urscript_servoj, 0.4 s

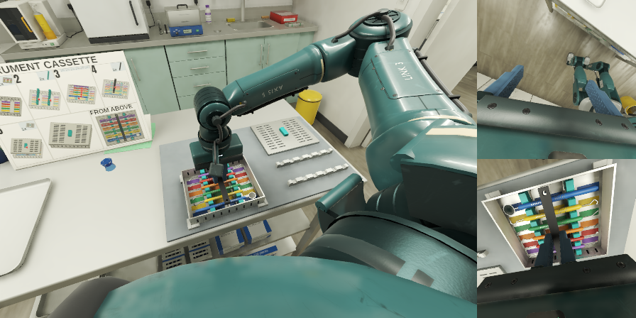R joints 107 49 -116 123 -90 73 88, 380 -188 72, 3 -1 -100, 29 96 0, 13. L joints 22 125 0 112 130 -98 18, 288 404 329, 0 0 -100, 0 -100 0, 110. Torso joints 436. Base. Head -35 46. Camera 95 -47 465, 57 -40 -72, -58 -81 0
servoj([1.8629, 0.8558, -2.0202, 2.1399, -1.5634, 1.2782, 1.5362]) # right
rq_move(226) # right
servoj([0.3776, 2.1795, 0.0002, 1.9633, 2.2627, -1.7079, 0.3228]) # left
rq_move(0) # left
set_torso([0.436])
set_base([0.000, 0.000, 0.0000])
set_head([-0.6189, 0.8009])

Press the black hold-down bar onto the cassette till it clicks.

servoj([1.8321, 0.8549, -2.0341, 2.1331, -1.5940, 1.2563, 1.5372]) # right
rq_move(255) # right
set_head([-0.6179, 0.8009])
